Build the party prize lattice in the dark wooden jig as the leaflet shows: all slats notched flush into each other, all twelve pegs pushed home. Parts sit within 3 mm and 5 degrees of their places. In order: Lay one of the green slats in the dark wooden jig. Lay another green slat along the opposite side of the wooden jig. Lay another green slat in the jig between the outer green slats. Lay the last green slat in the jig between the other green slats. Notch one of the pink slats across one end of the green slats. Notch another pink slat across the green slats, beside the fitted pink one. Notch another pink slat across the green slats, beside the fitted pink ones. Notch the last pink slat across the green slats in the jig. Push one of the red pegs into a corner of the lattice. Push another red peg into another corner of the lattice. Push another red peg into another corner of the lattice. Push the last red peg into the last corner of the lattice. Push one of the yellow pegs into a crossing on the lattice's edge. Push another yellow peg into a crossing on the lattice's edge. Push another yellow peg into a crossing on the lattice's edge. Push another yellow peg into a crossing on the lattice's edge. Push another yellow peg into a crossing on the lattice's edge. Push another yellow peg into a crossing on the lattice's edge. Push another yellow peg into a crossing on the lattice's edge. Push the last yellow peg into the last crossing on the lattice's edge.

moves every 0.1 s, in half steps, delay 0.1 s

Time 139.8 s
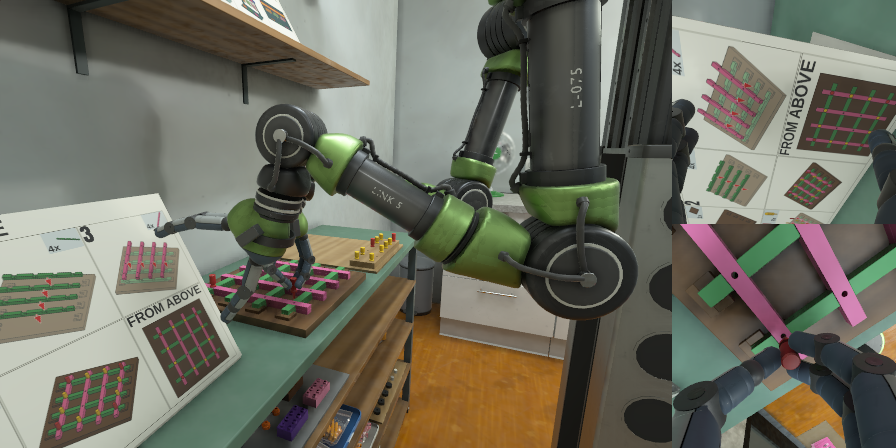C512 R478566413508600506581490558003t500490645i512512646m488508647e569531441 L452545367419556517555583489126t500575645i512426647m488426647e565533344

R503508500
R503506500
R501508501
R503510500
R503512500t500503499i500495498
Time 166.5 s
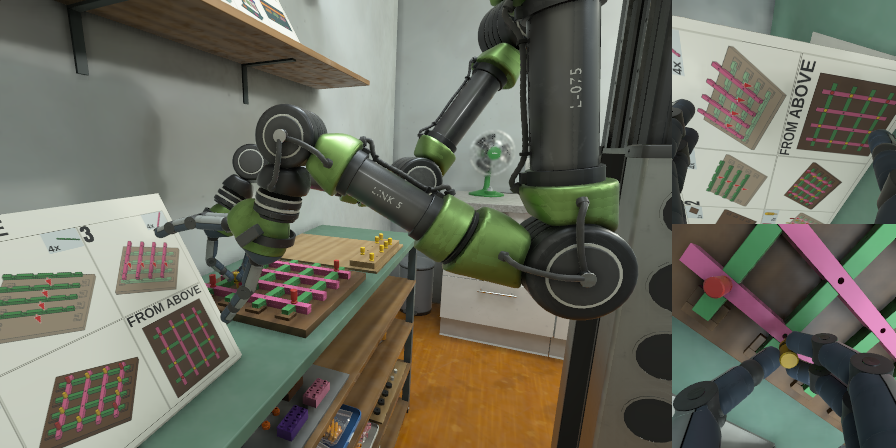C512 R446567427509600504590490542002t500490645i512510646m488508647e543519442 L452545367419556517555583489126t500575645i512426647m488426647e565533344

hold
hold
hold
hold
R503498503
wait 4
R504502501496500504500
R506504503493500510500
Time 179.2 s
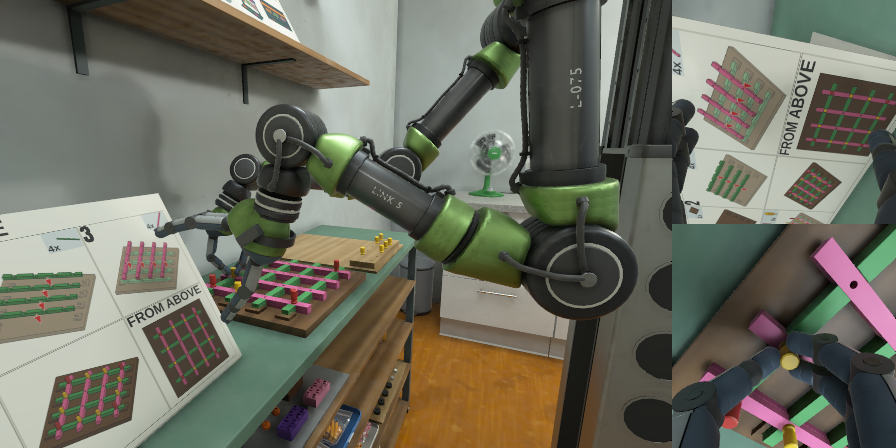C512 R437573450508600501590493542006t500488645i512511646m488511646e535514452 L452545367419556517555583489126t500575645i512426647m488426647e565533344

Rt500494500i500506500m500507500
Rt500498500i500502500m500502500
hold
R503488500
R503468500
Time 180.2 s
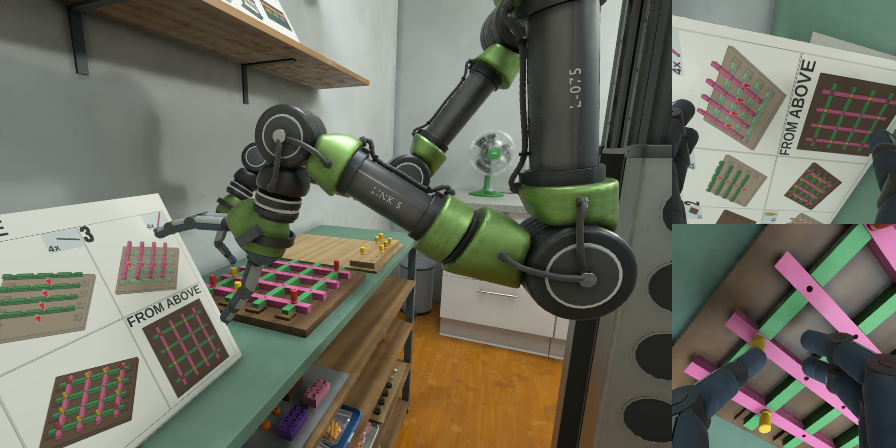C512 R445566455507600501590493542026t500478646i512521647m488521647e541518453 L452545367419557517555583489126t500575645i512426647m488426647e565533344

R617496576500500503500
R619500577
R620500576499500501500
R620500576499500501500
R619500574500500503500
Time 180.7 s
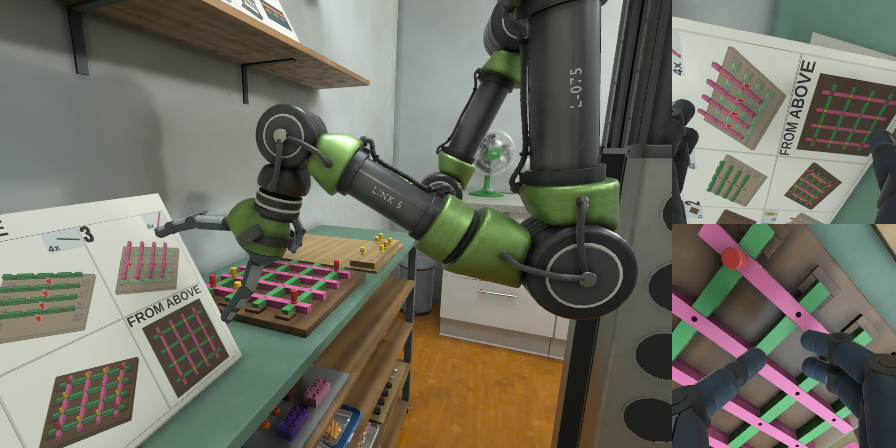C512 R469565471504600500590496542026t500478646i512521647m488521647e561528456 L452545367419556517555583489126t500575645i512426647m488426647e565533344

R617500576
R617500576500500503500
R617500576
R619500577
R617498576501500501500
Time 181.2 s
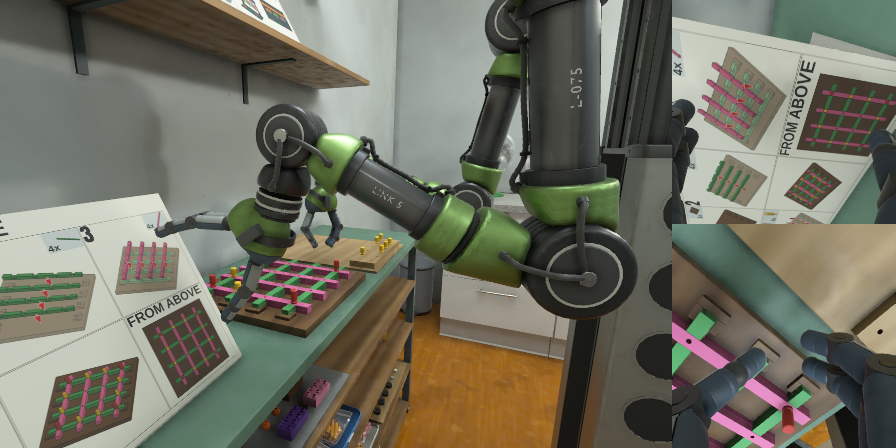C512 R493565487502600500591498542026t500478646i512521647m488521647e579533455 L452545368419556517555583489126t500575645i512426647m488426647e565533344

R616498575
R607500567500500503500
R595504559
R575510546
R550518531
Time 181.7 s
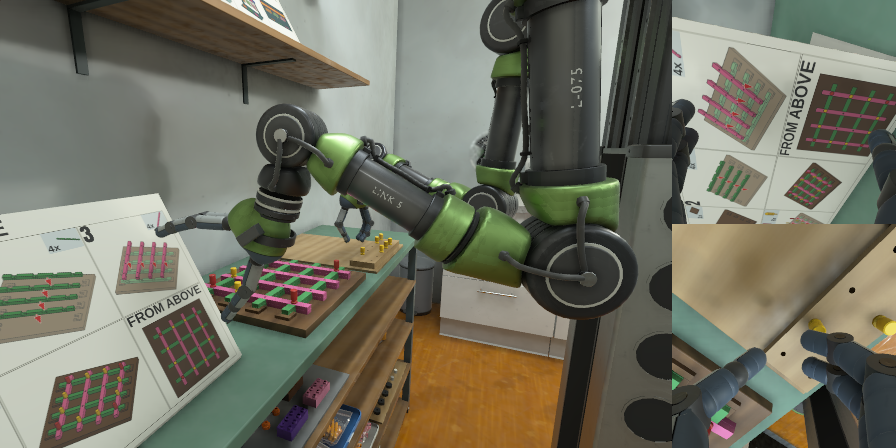C512 R515565502499600500591501542026t500478646i512521647m488521647e590534452 L452545368419556517555583488126t500575645i512426647m488426647e565533344

R528520517
hold
R506506503
hold
hold
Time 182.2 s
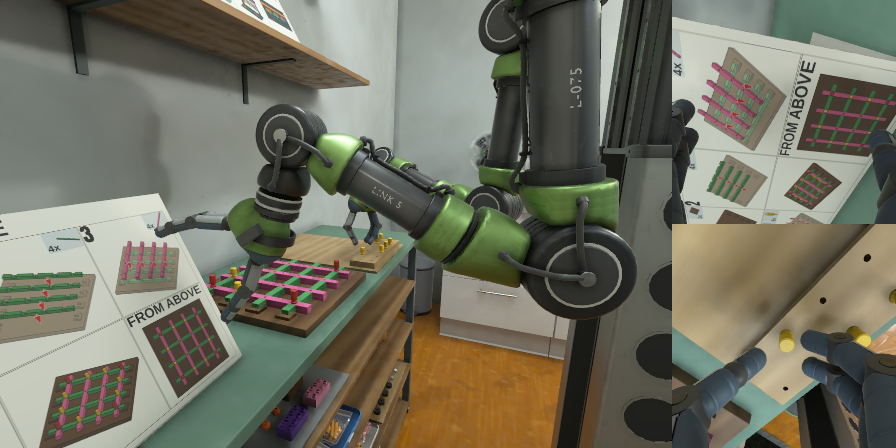C512 R520568505500600500591500542026t500478646i512521647m488521647e592534451 L452545368419556517555583488126t500575645i512426647m488426647e565533344

hold
R501514499t500505500i500495500m500495500
R501528499
R501536499t500505500i500495500m500495500
R501532499t500505500i500495500m500495500
R501520499t500505500i500495500m500495500
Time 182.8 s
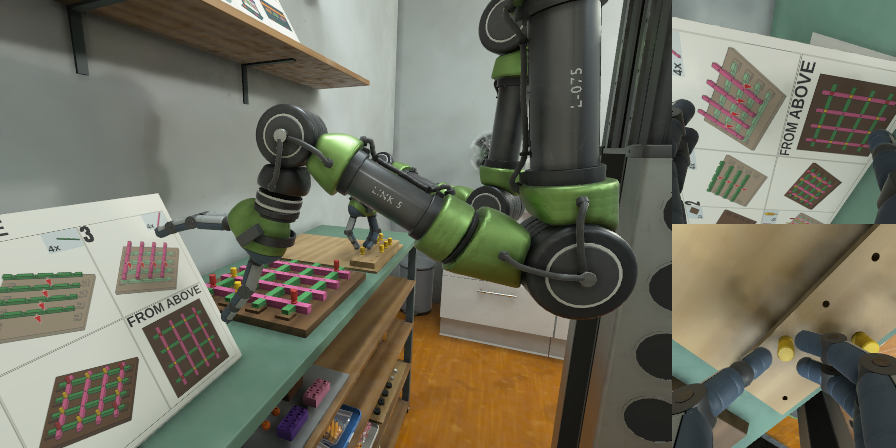C512 R520573505500600500591500542016t500483646i512516647m488516647e592534450 L452545368419556517555583488126t500575645i512426647m488426647e565533344

Rt500505500i500495500m500495500
R503502500t500505500i500495500m500495500
R503498500t500505500i500495500m500495500
R501484499t500501500i500494500m500495500
R500466497t500502499i500498499m500498499
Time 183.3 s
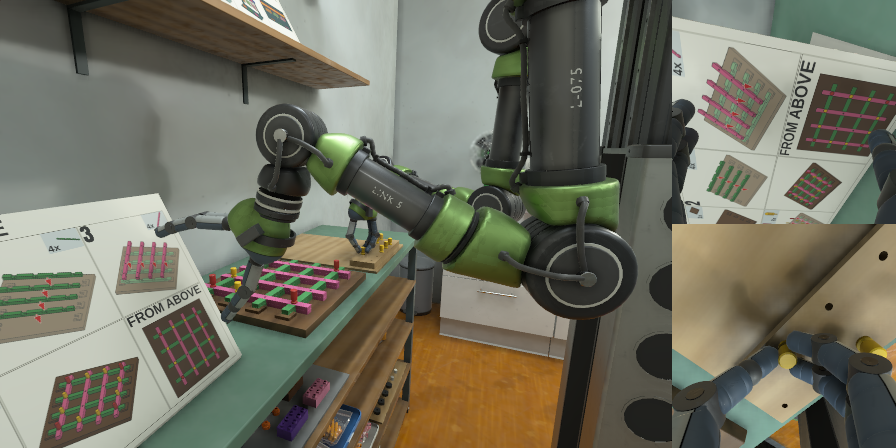C512 R520575505500600500591500542005t500488646i512510647m488511647e593534450 L452545368419556517555583488126t500575645i512426647m488426647e565533344

R491444484t500506497i500497498m500496498
R478434464t500510496i500496497m500495497
R458448436501498499500
R443470411t500508497i500495498m500494497
R431488395501496496500t500507497m500493497
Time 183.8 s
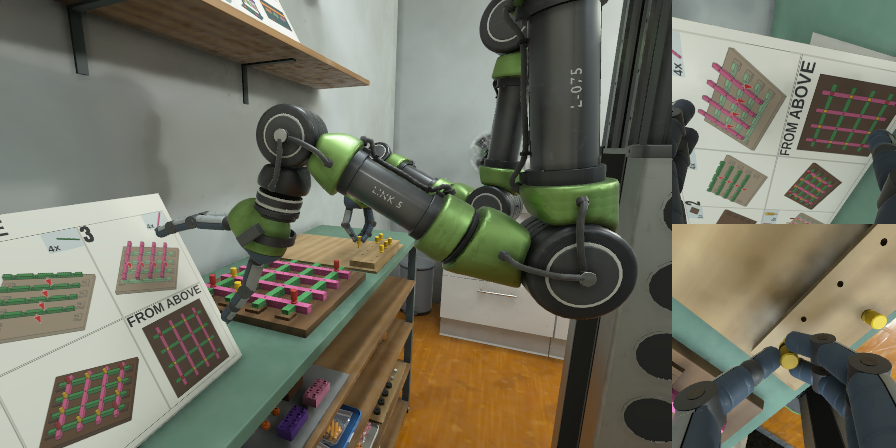C512 R515565498501600501590499543003t500490645i512510646m488510647e592534450 L452545368419556517555583488126t500575645i512426647m488426647e565533344

R426496388i500494498
R425498386500496497500
R427498386501496499500
R427498386501496499500
R426498385501496499500
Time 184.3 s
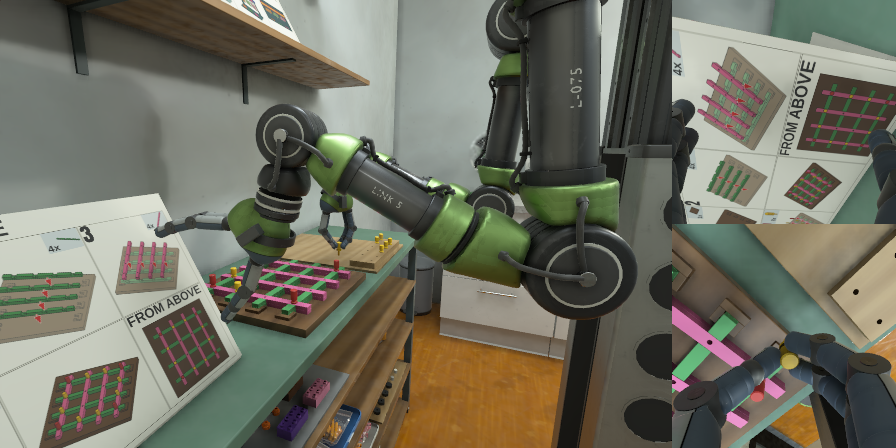C512 R500564475504600502589496545002t500490645i512509646m488510647e590534450 L452545368419557517555583488126t500575645i512426647m488426647e565533344

R425498386
R425498386501496499500
R426498385
R426498385500496497500
R427498386
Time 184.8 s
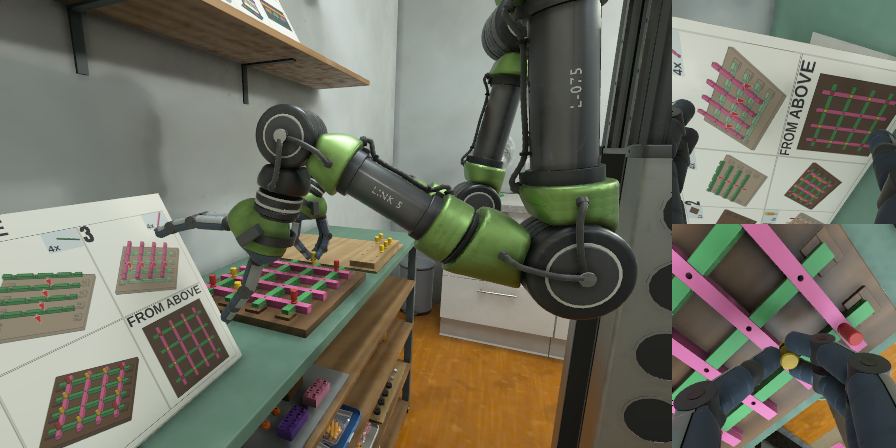C512 R484564452506600504588493547002t500490645i512509646m488510647e579533450 L452545368419557517555583488126t500575645i512426647m488426647e565533344

R426498388501496499500
R428498389
R431498395501496499500
R440500405
R449504422
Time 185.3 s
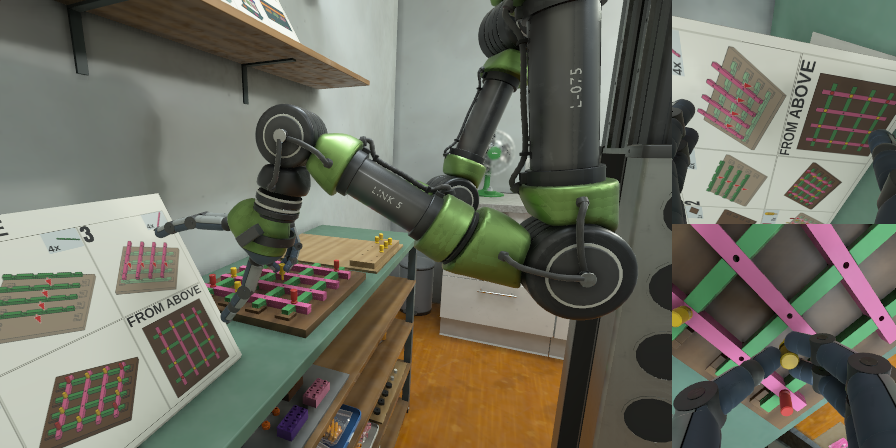C512 R469564429508600505586491549002t500490645i512509646m488510647e564529445 L452545367419557517555583489126t500575645i512426647m488426647e565533344

R467512446
R483518468
R494516486
hold
hold
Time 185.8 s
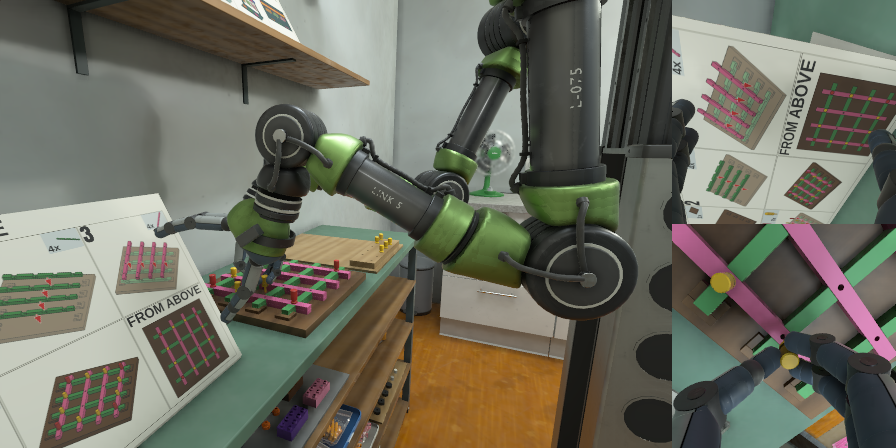C512 R462567420508600505586491550002t500490645i512509646m488510647e557526441 L452545367419556517555583489126t500575645i512426647m488426647e565533344

hold
hold
R501502501496500502500
R503506503493500502500
R503508503
R503508503
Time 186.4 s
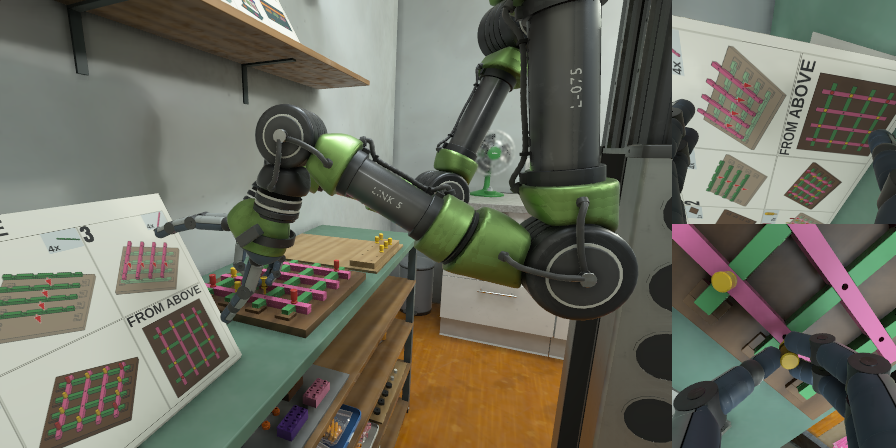C512 R462567420507600503586492550002t500490645i512509646m488510647e557527441 L452545367419557517555583489126t500575645i512426647m488426647e565533344

R501508501
R501508501
R501508501
R501510501
R501512501
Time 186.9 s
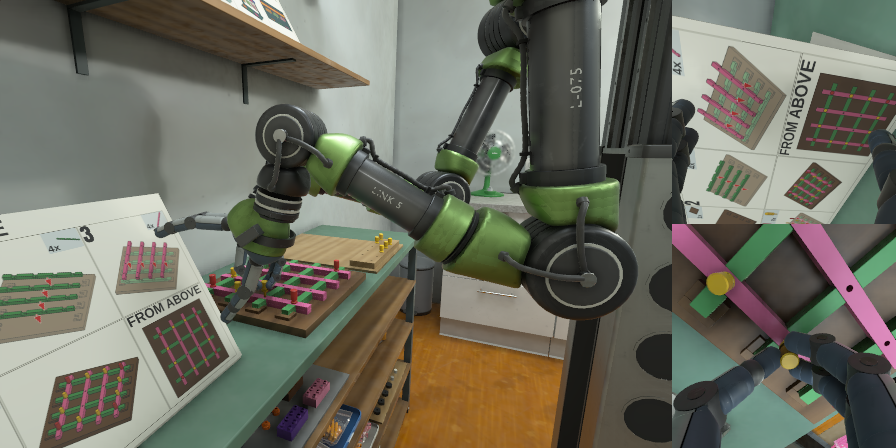C512 R462570420507600502586493550002t500490645i512509646m488510647e558527442 L452545367419556517555583489126t500575645i512426647m488426647e565533344

R503512500
R503512500
R503512500
hold
R501504501
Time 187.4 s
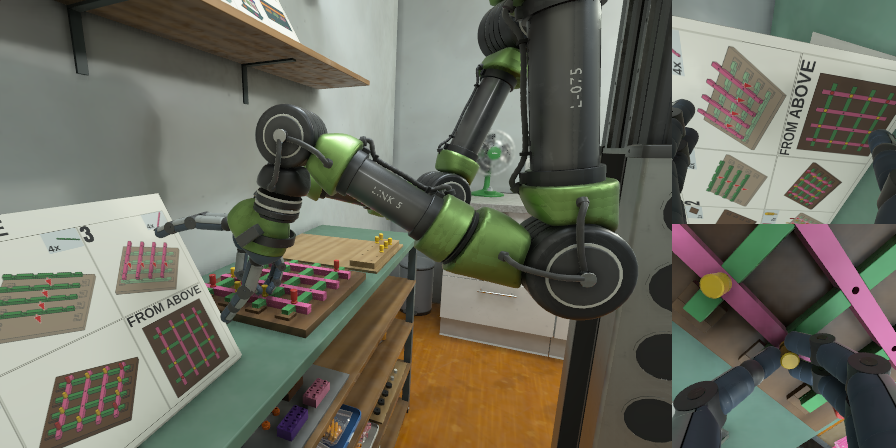C512 R462572420507600502586493550002t500490645i512509646m488510646e558527442 L452545367419556517555583489126t500575645i512426647m488426647e565533344

hold
hold
Rt500505498i500496498m500496498
Rt500498499i500502499m500502499
Rt500490500i500509500m500509500
Rt500488501i500511501m500510501
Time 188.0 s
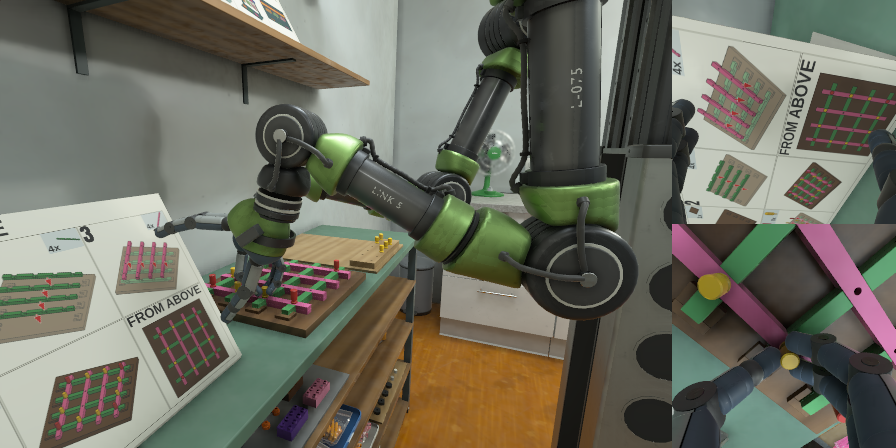C512 R462573420507600502586493550004t500489645i512510646m488511646e558527442 L452545367419556517555583489126t500575645i512426647m488426647e565533344

Rt500489501i500512501m500511501
Rt500495500i500506500m500505500
Rt500498500m500502500
hold
R503488500
R503468500
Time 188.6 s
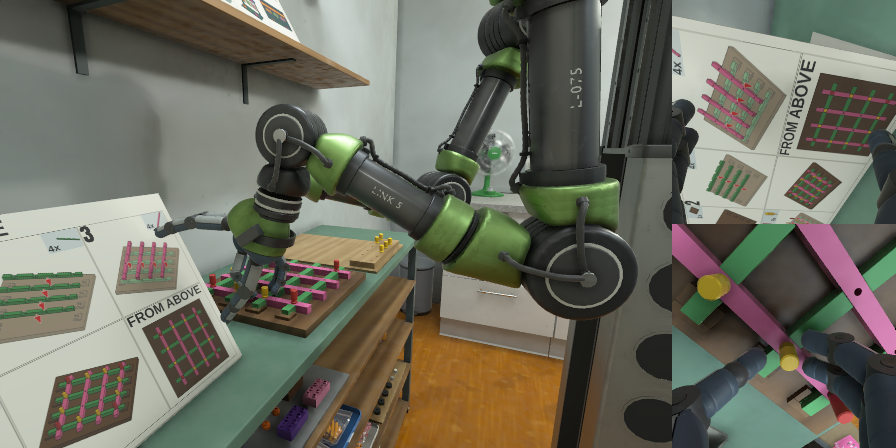C512 R462573420507600502586493550026t500478645i512521646m488521647e558527442 L452545367419556517555583489126t500575645i512426647m488426647e565533344

R515454516
R539454546499502501500
R564466576499504501500
R582482598500506503500
R588492609500506503500
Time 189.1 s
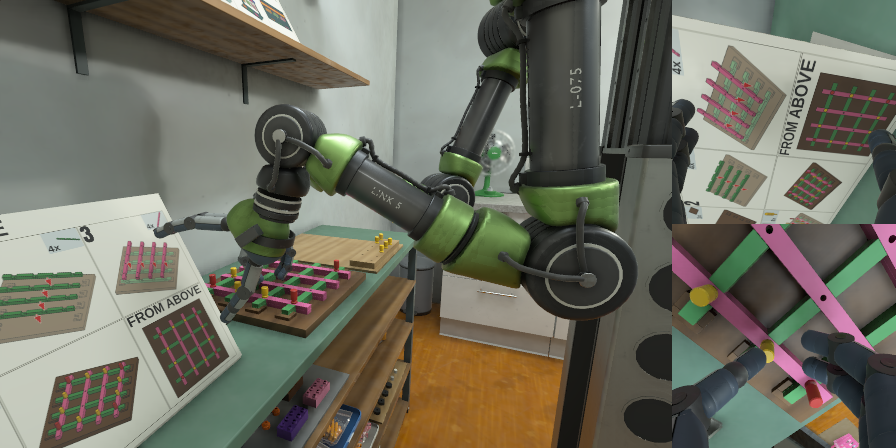C512 R467566426506600501587494549026t500478645i512521646m488521647e563529444 L452545367419557517555582489126t500575645i512426647m488426647e565533344

R592498613501506501500
R592498613500506500500
R594500614500506500500
R594500614499506501500
R594500614500506503500
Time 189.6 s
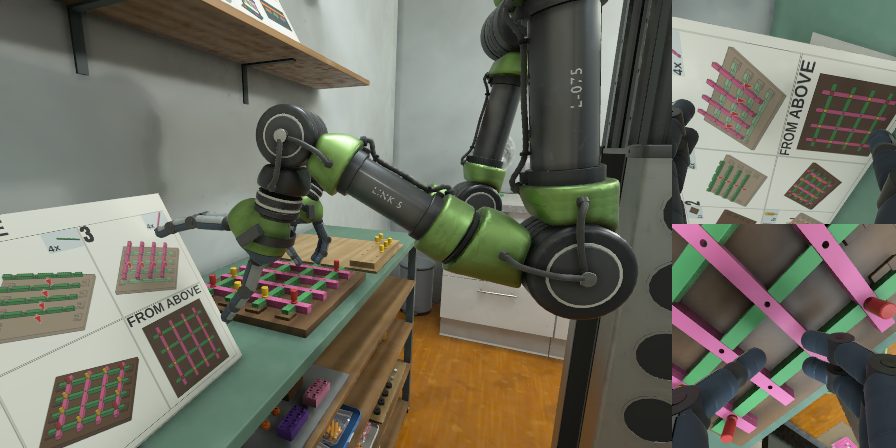C512 R485565449505600501589496545026t500478645i512521646m488521647e581533449 L452545367419556517555583489126t500575645i512426647m488426647e565533344

R592498613501506501500
R592498613501506501500
R592500613501508501500
R592500613
R592500613501506501500
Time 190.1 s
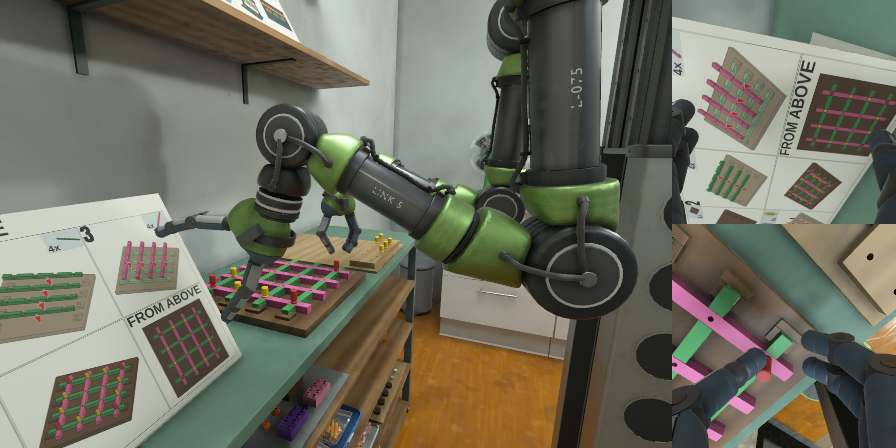C512 R504565473502600500591498541026t500478645i512521646m488521647e595534448 L452545368419556517555583489126t500575645i512426647m488426647e565533344

R592500613501506501500
R592500613501506501500
R591500611501506501500
R586500604501506501500
R577502594500506500500
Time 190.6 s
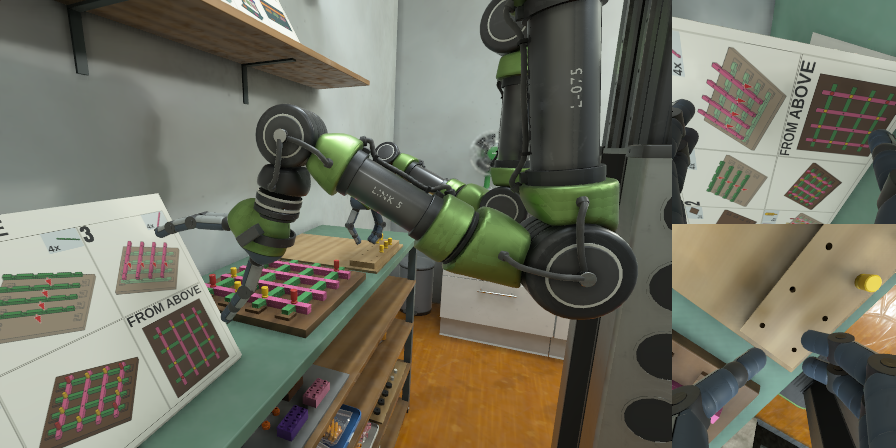C512 R523565496500600500593500537026t500478645i512521646m488521647e597534445 L452545368419556517555583488126t500575645i512426647m488426647e565533344

R559510575
R540518552
R523520529501502499500
R511514512
hold
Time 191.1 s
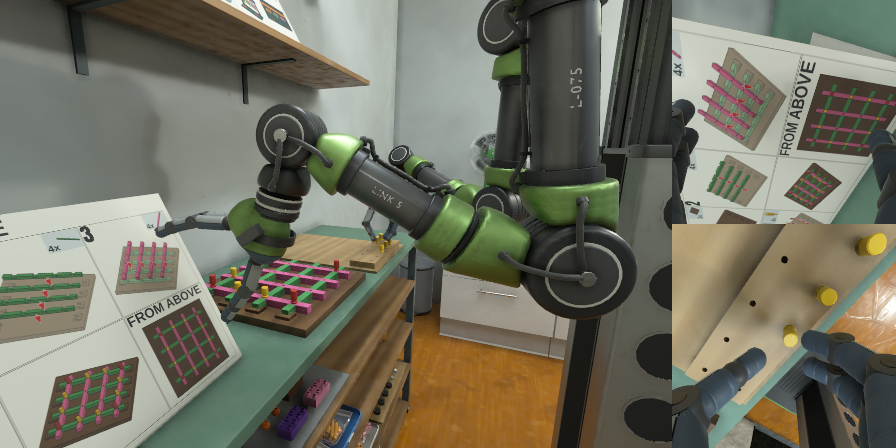C512 R534567511500600499594500534026t500478645i512521646m488521647e595534447 L452545368419556517555583488126t500575645i512426647m488426647e565533344

hold
hold
R503514497t500504500i500496500m500496500
R503528497t500505500m500495500
R503536497i500496500m500495500
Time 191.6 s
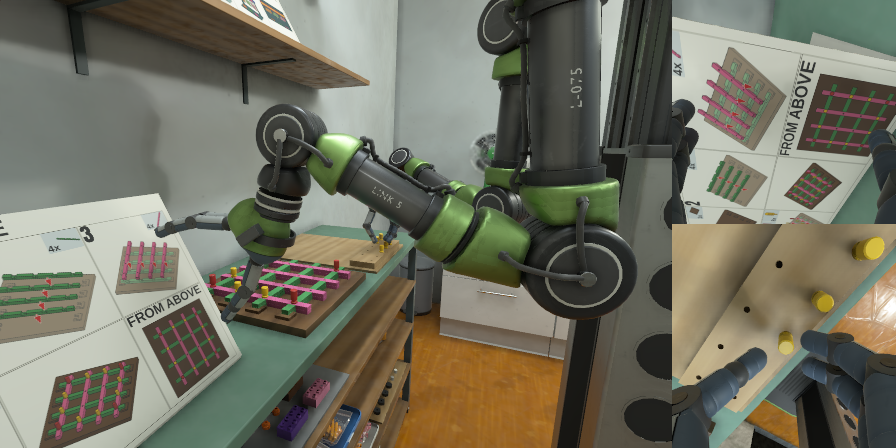C512 R535570511500600500594500534023t500479645i512520646m488520647e595534447 L452545368419556517555583488126t500575645i512426647m488426647e565533344

R501532499t500505500i500496500m500495500
R501522499t500505500i500496500m500495500
Rt500505500i500496500m500495500
Rt500505500i500496500m500495500
R503496500t500505500i500496500m500495500
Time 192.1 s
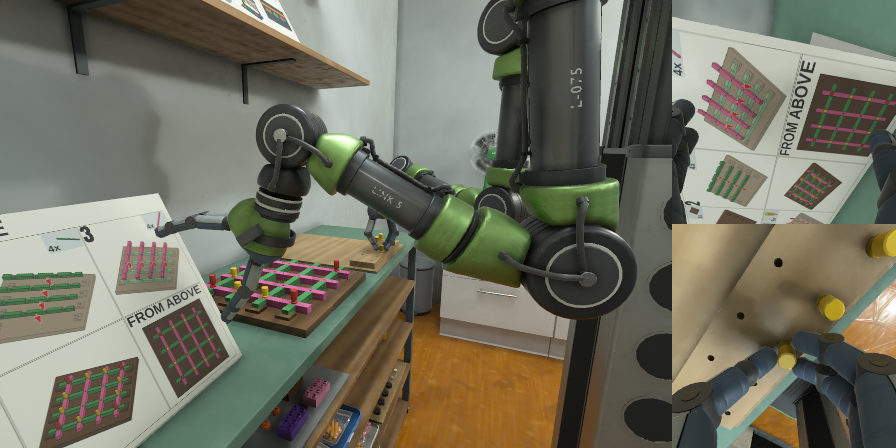C512 R535575511500600500594500534010t500487645i512514646m488512647e596534445 L452545368419556517555583488126t500575645i512426647m488426647e565533344

R503480500t500505500i500496500m500495500
R498460496t500499500i500496500m500500499
R477442487t500501499i500499500m500498499
R452436473t500505498i500498499m500496498
R419452459501500499500t500509496i500497498m500494498
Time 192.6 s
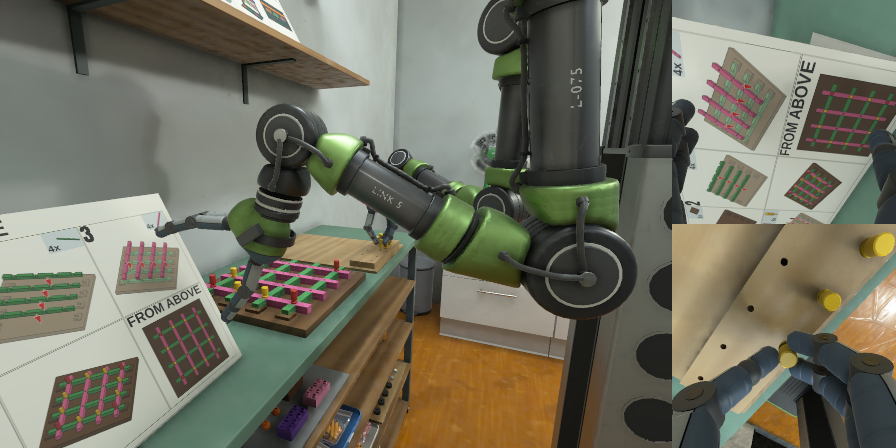C512 R533568510500600500594500534005t500488646i512511647m488510647e595534446 L452545368419556517555583488126t500575645i512426647m488426647e565533344

R395472446t500507498m500495499
R378488438500500497500t500505498
R372496433500500497500i500495498m500495498
R370498432500500497500t500506498m500494498
R370498432501500499500i500494498
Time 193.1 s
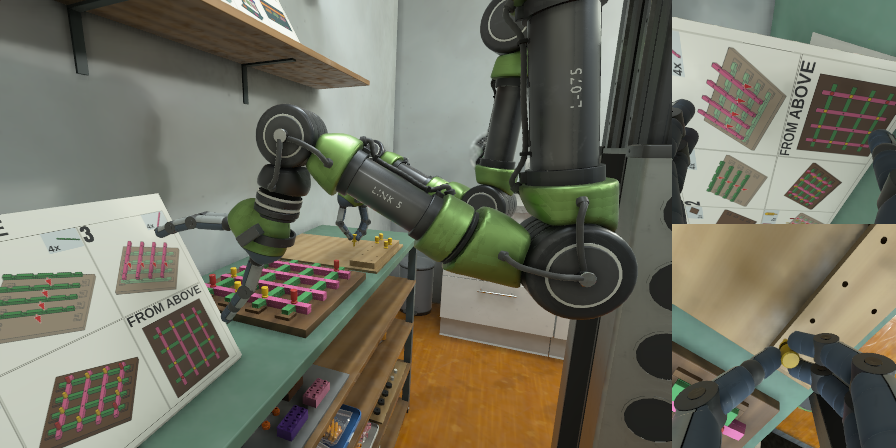C512 R510564499503600501594497534003t500490645i512512646m488509647e589534452 L452545368419557517555582488126t500575645i512426647m488426647e565533344

R369498433501500499500t500507497
R368498432501500499500
R368498432501500499500
R369498433501500499500m500494497
R369498433501500499500
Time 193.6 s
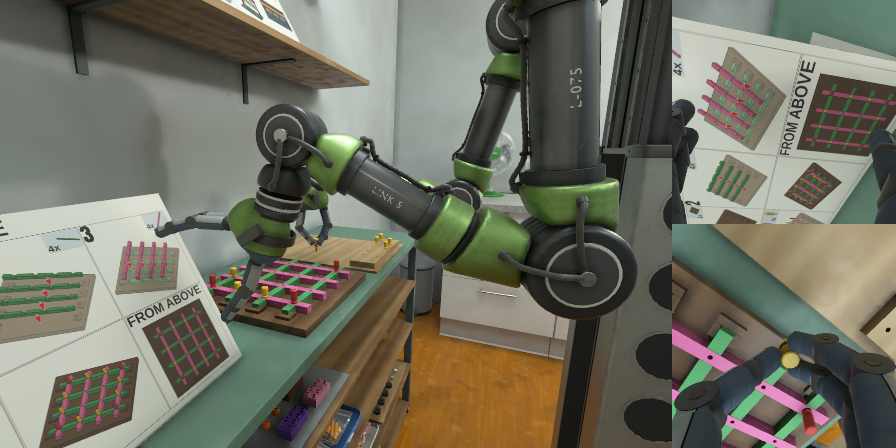C512 R483564486506600502594494534002t500491645i512511646m488509647e574532457 L452545368419557517555583488126t500575645i512426647m488426647e565533344

R369498433501500499500
R372498433501500499500
R376498437501500499500
R389500444501500499500
R405502453
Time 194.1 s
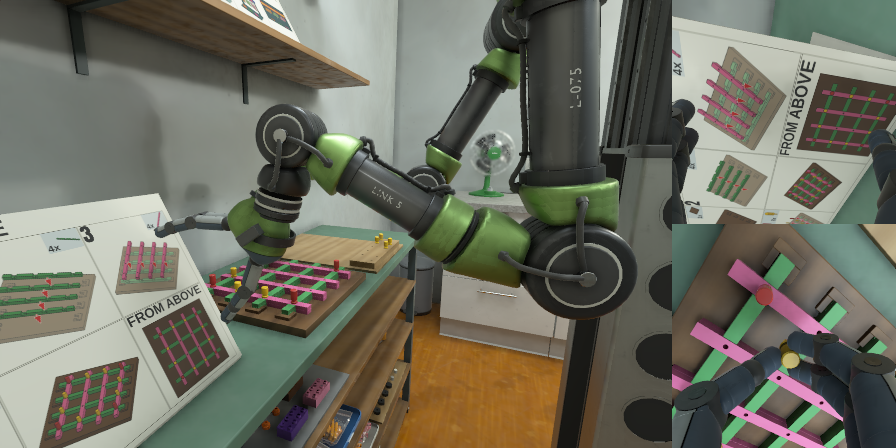C512 R456564472509600503594491534002t500491645i512511646m488509646e552524458 L452545367419557517555583489126t500575645i512426647m488426647e565533344

R434512465
R462518479
R484516491
Rt500505498i500495498m500495498
Rt500504499m500496499
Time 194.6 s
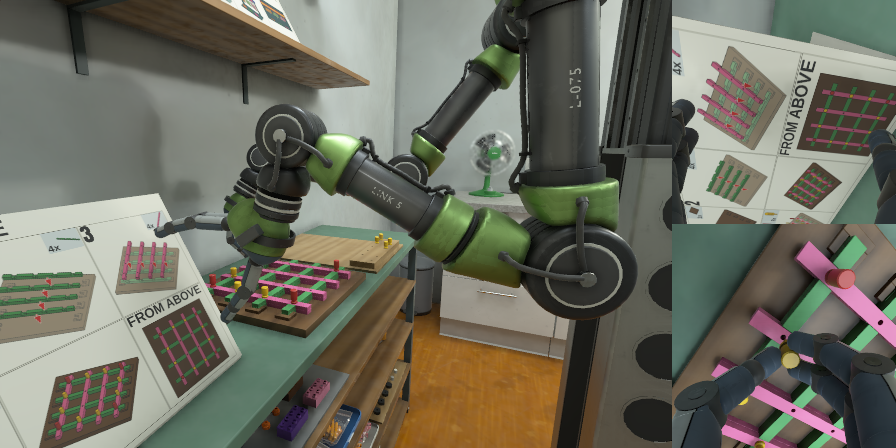C512 R444567466509600503594490534002t500491645i512511646m488509646e541517457 L452545367419556517555583489126t500575645i512426647m488426647e565533344

hold
hold
R503500500t500505498i500496499
R503502500501500501500
R503504500504500501500
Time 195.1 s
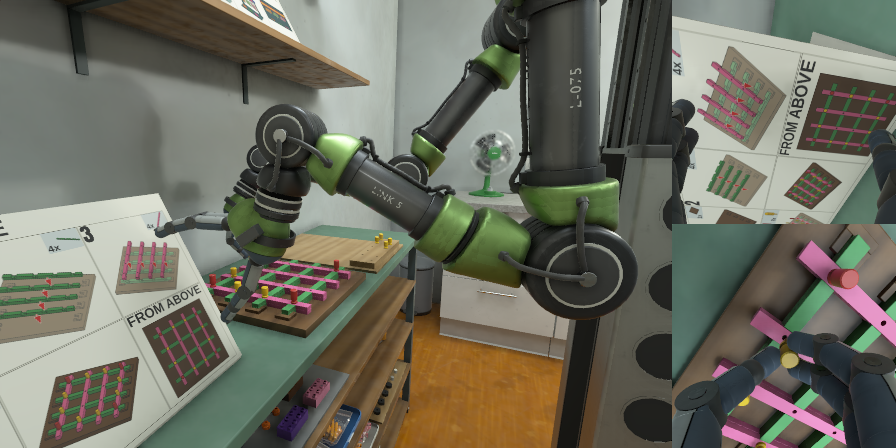C512 R444567466509600503594491534003t500490646i512511646m488509647e541517457 L452545367419557517555583489126t500575645i512426647m488426647e565533344

R501506499
R501506499
R503508500
R503508500
R503510500
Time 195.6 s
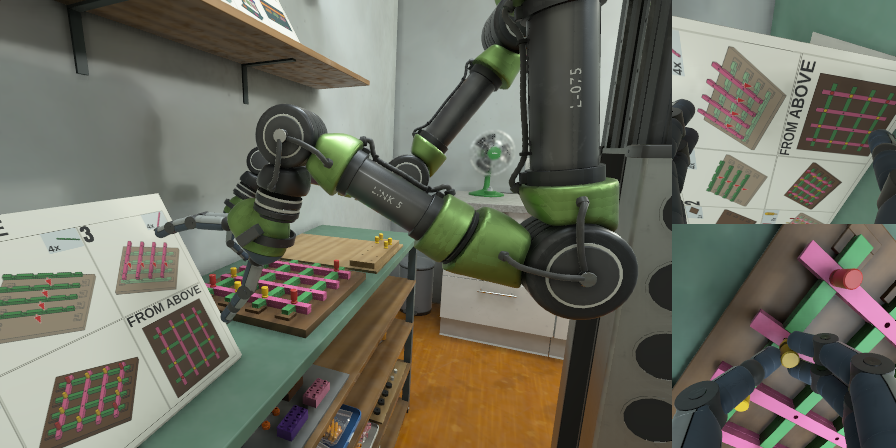C512 R444569466508600505594490534003t500490645i512511646m488509647e541518456 L452545367419556517555583489126t500575645i512426647m488426647e565533344

R503512500
R503512500
R501514501
R501512501
R501510501
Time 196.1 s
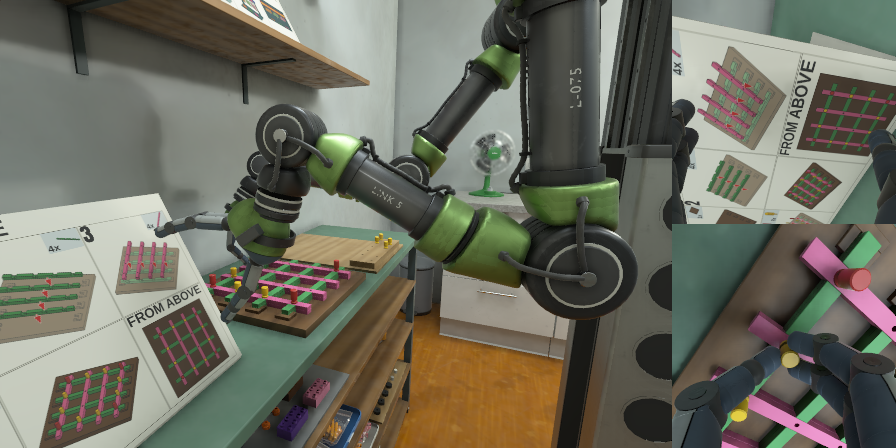C512 R444572466508600505594490534003t500490645i512511647m488509647e542518456 L452545367419556517555583489126t500575645i512426647m488426647e565533344

hold
hold
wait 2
Rt500502499i500498499m500498499
Rt500500501i500499500m500499500
Rt500498500i500502500m500502500
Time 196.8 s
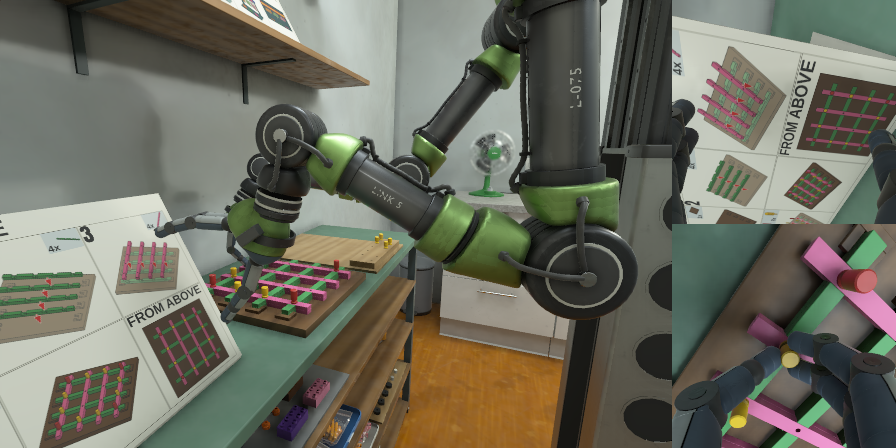C512 R444573466508600505594490534003t500490645i512511647m488509647e542518456 L452545367419556517555583489126t500575645i512426647m488426647e565533344

Rt500497500i500503500m500503500
Rt500496499i500504500m500504500
Rt500492500i500508500m500509500
Rt500491500i500510500m500511500
Ri500506500m500508500
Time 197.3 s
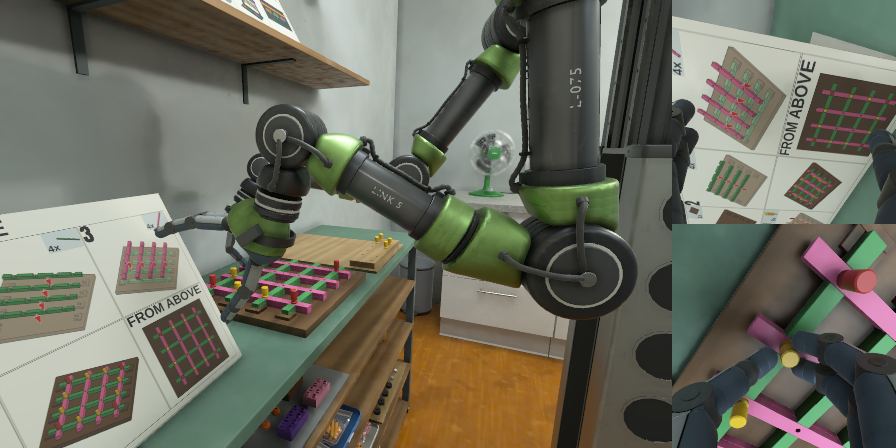C512 R444573466508600505594490534012t500485645i512516647m488514647e542518456 L452545367419557517555583489126t500575645i512426647m488426647e565533344

Ri500502500m500504500
hold
R503488500
R503470500
R519456509
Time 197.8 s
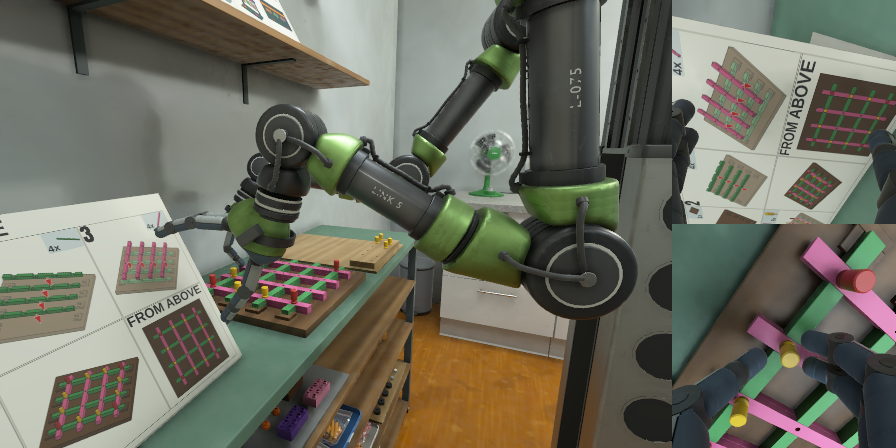C512 R444572466508600505594491534026t500478646i512521647m488521647e542518456 L452545367419556517555583489126t500575645i512426647m488426647e565533344

R548454527499502501500
R580464545
R604478558497502503500
R617490567497504503500
R623498570
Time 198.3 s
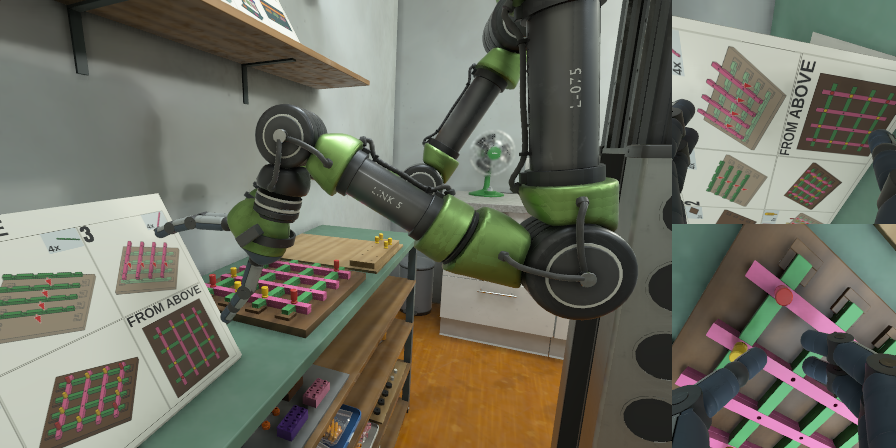C512 R457565474507600504594492533026t500478646i512521647m488521647e550523458 L452545367419556517555583489126t500575645i512426647m488426647e565533344

R623500570499504501500
R623500570
R621498571499504501500
R623498570
R623500570499502501500
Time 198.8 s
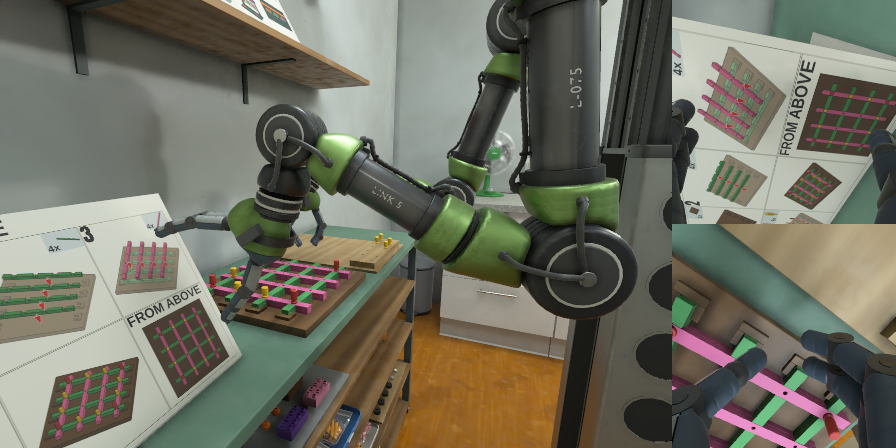C512 R482565489505600503595495530026t500478646i512521647m488521647e570531458 L452545367419556517555583489126t500575645i512426647m488426647e565533344

R623500570499502501500
R623500570499504501500
R623498570499504501500
R621500569499504501500
R621500569500504503500
